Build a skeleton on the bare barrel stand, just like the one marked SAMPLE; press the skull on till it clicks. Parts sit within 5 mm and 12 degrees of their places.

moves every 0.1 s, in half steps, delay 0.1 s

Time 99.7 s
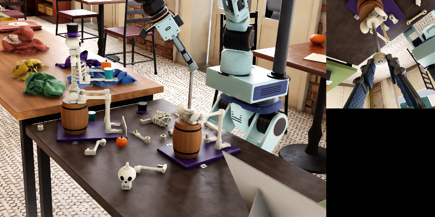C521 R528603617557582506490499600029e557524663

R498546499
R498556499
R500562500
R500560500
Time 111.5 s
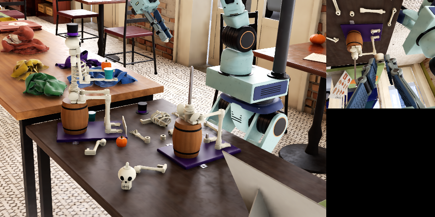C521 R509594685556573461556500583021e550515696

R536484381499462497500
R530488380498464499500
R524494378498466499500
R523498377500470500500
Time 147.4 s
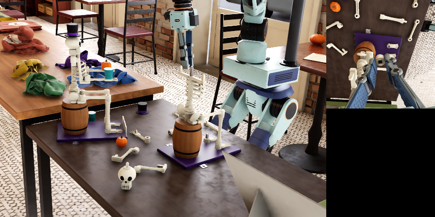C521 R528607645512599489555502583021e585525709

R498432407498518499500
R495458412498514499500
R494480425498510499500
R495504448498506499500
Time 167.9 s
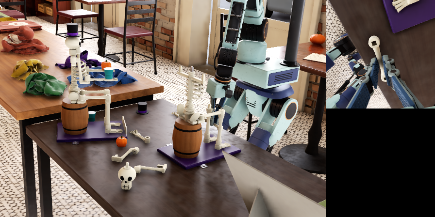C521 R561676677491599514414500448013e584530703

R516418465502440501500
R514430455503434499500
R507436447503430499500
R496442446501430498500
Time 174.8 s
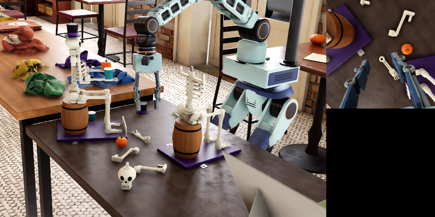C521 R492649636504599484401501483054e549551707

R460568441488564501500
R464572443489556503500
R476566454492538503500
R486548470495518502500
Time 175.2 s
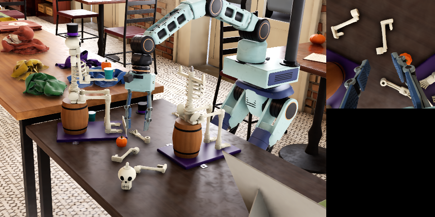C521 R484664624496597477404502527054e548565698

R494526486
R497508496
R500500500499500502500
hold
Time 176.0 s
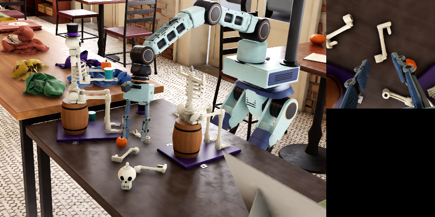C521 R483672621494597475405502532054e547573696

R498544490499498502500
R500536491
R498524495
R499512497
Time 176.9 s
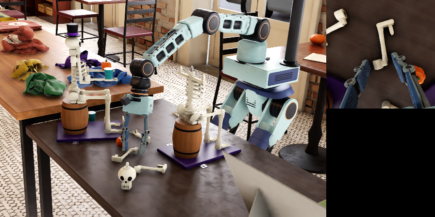C521 R482682619493596475405501530053e546581694

hold
hold
hold
R500480500
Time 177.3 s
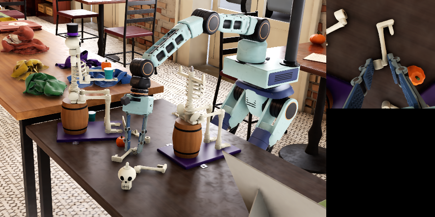C521 R482681619493596475405501530035e546581694

R502456505503504499500
R509428518510514498500
R517412533517524493500
R524402546522532489500
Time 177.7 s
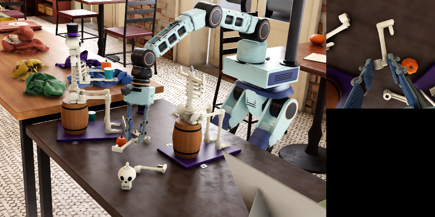C521 R484670622492598480407500537035e548575694

R528396559526540484500
R532398566527546482500
R532398568528550481500
R534398569525552477500
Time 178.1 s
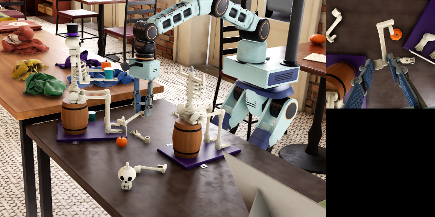C521 R490648635500600498423501564035e553564695

R534402569521554477500
R536400570516554477500
R536398570514554478500
R536400570511554479500
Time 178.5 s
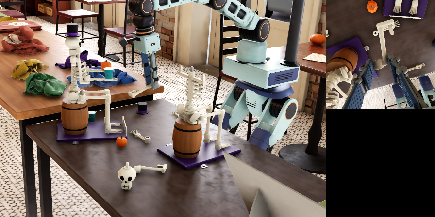C521 R497626649518598508454501589035e552557699

R537402568508554480500
R538400567504554479500
R538400567503552481500
R538398567502548483500e530436551
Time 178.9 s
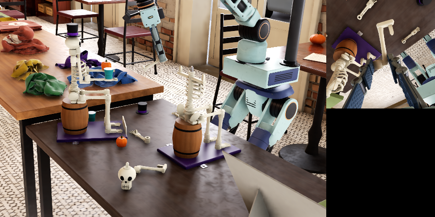C521 R505605664533594501493501600035e555543709

R539398565499546484500e534438551
R538400562497544483500e534442556
R540398563497542483500
R542398558496538482500
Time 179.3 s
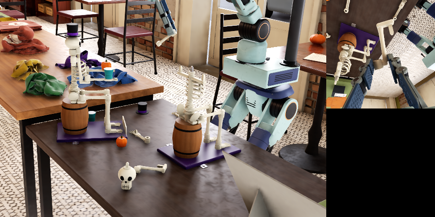C521 R513583678542590487527501596035e563528722

R544398554496536482500
R541406548493532483500
R539416538492526485500e525470565
R543420526492522485500e520474580
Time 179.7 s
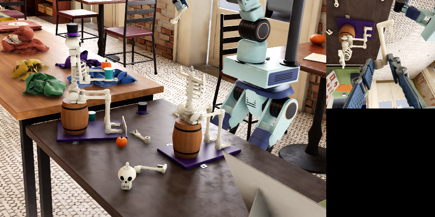C521 R522562689547584471551501586035e571519734

R546424515492518485500e522478572
R550442481490518484500e528482546
R549472444488518485500e532486516
R540508413486518484500
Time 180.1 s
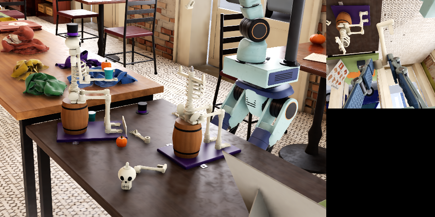C521 R532548688550576458564501577035e577513748

R529536396483518480500
R518552390481518479500
R510560393481516481500
R507566394480514483500
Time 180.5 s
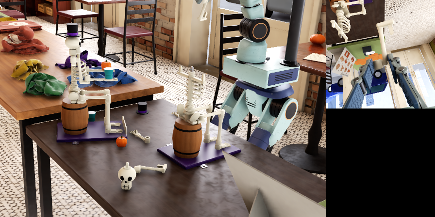C521 R539556666554562443573500568035e580513747

R505570394479512485500
R501570397479512485500
R500572399480512487500
R498578398481510488500
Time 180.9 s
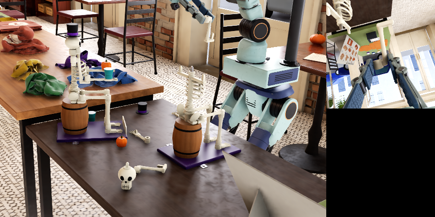C521 R540571643555546430578500562035e572516741

R498578402483506489500
R496582403485506490500
R495578410486506493500
R494570425489504495500
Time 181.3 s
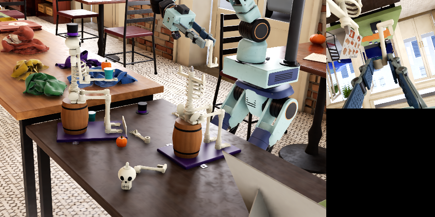C521 R540587622556532424581499559035e560526732

R493562438493504496500
R492548458
R493536474
R495522488
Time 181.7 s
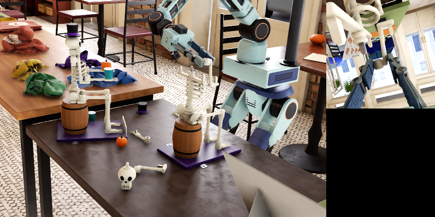C521 R538599611556527421582500558035e551537724

hold
R498502499
hold
hold
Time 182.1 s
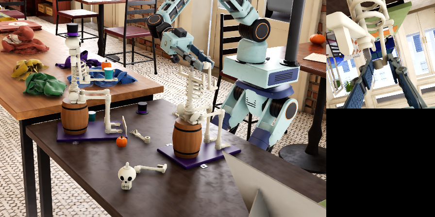C521 R538601610555527421582500557035e550538722

R499502502500498500500
R495504504
R495506506498496499500
R495508506498494499500
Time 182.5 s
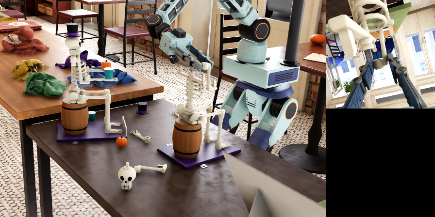C521 R537601610556527422581500558035e549539722

R496508503
R499510502500496500500
R501510503
R499510502
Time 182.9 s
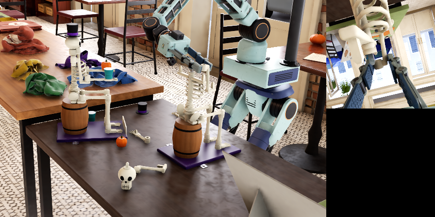C521 R537603611559526424579500561035e547542721

R500508500
R500508500
R500508500
R500506500
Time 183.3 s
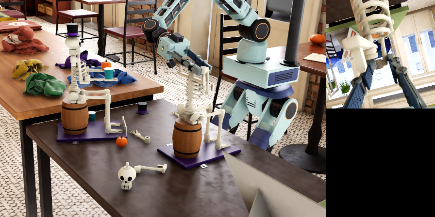C521 R537605611559526424579500561035e546543721

R500506500
R500508500
R500510500
R498510499
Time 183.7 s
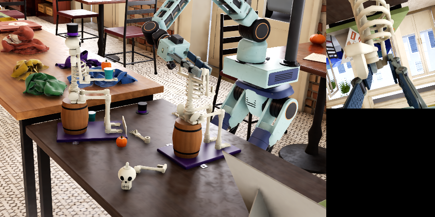C521 R537607611559526424579500561035e546543721

R498512499500500500497
R499510502500500500496
R500510500500500500490
R500512500500500500510
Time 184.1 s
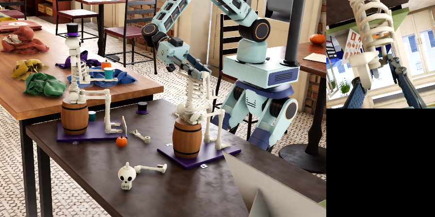C521 R537609611559526424579500561033e545545720

R499514502
R499512502500500500497
R500506500500500500491
hold
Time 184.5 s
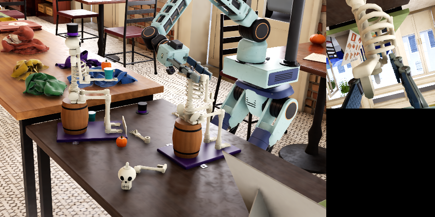C521 R537611611559526424579500561040e544546720

hold
hold
hold
R507482499
R512462499
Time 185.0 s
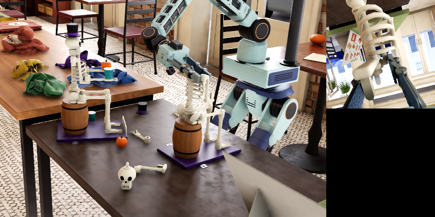C521 R537611611559526424579500561034e544546720

R516442499502500496500
R516440499501500494500
R509462496501498494500
R496494494501498494500
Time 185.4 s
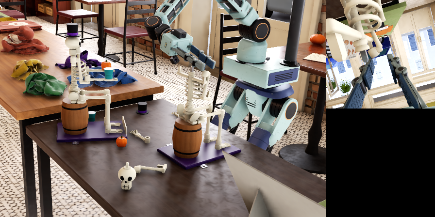C521 R540600611560525424579498561034e548540722

R491516491
R492524494
R496516495
hold
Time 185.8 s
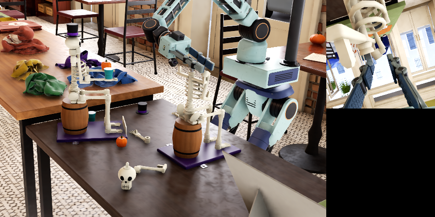C521 R538603609561524425578496562034e546543720

hold
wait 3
R499500502
hold
hold
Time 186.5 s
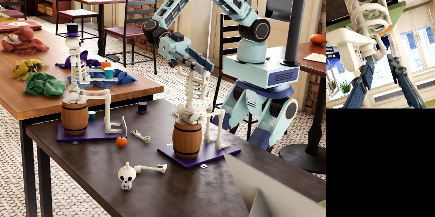C521 R538603609561524424578496562034e546544720

hold
R500500500500500500517
hold
hold
hold
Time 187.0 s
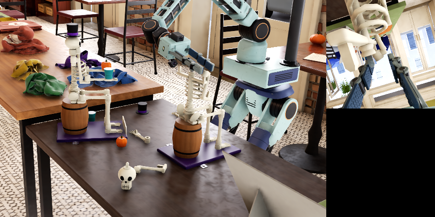C521 R538603609561524424578496562043e546544720

hold
R502504501497500505500
R501508503494500512500
R503510504490498520500
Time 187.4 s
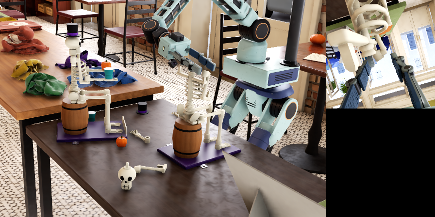C521 R538603609561524424578498562051e546544720

R503512504488498523500
R503514504488498523500
R502512505488498523500
R500512504490498520500
